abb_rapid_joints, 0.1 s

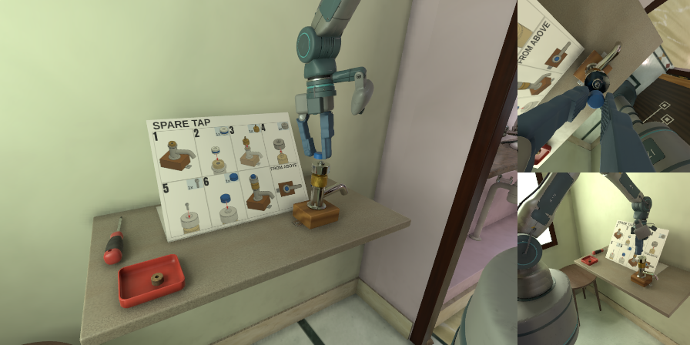R joints 11 39 95 -7 54 -122, 565 -122 198, -17 -6 -98, -88 -43 18, 25. Torso joints 262. Base. Camera 98 324 381, 82 -46 -36, -48 -88 2
MoveAbsJ [10.5,39.1,95.3,-6.5,54.4,-122.2], vmax, fine, tool0;
g_MoveTo 25.2;
Set_torso [261.9];
Set_base [0.0,0.0,0.0];

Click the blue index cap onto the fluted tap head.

MoveAbsJ [11.8,40.6,93.2,-6.8,54.8,-123.3], vmax, fine, tool0;
g_MoveTo 0.0;
Set_base [0.0,0.1,0.0];
